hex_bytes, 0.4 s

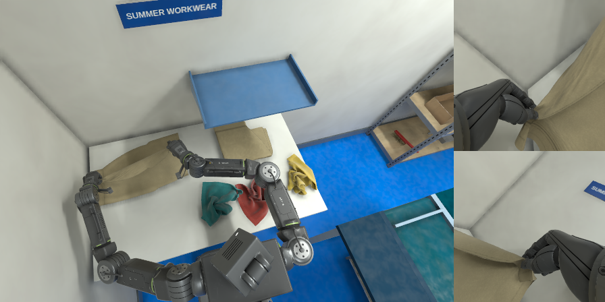R -209 978 520, -43 79 45, -54 -62 57, 0, tips 13 35 105, 18 47 107, 5 47 106, -11 39 102, -23 39 92. L -552 1103 407, -10 97 23, 37 26 -89, 0, tips 13 -33 105, 18 -45 106, 4 -44 106, -11 -39 103, -24 -40 92. Base. Camera 1214, 5 88 47, 100 -6 0

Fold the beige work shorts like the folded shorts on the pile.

800800800800800800FFF8008008008008008008008008008008008008008008008008007FC800800800FFF800800800800800800800800800800800800800800800A557E3822
